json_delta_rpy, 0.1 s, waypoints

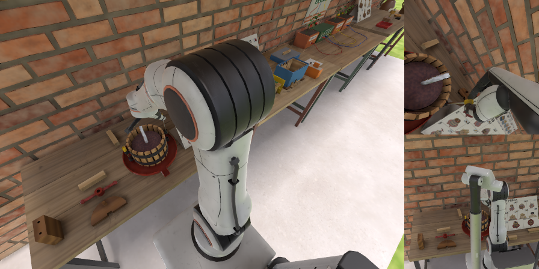R 598 -105 272, 5 -46 -88, 100 0 5, 0, tips 22 52 176, 23 84 178, 9 64 89, -15 60 80, -31 60 72. Base. Camera 1 109 862, 50 -39 -77, -62 -79 0

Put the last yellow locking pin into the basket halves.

{"arm": {"position": {"x": -0.4, "y": -0.2, "z": -10.7}, "thumb": {"thumb_x": 1.8, "thumb_y": 15.1, "thumb_z": -4.9}, "index": {"index_x": 1.9, "index_y": -13.9, "index_z": -4.4}, "middle": {"middle_x": -0.1, "middle_y": -0.5, "middle_z": 0.6}, "ring": {"ring_x": -0.2, "ring_y": 0.4, "ring_z": -0.2}, "little": {"little_x": 1.1, "little_y": -0.8, "little_z": 1.2}}, "base": {"forward": 0.7, "left": 0.0, "turn_left": 0.0}}
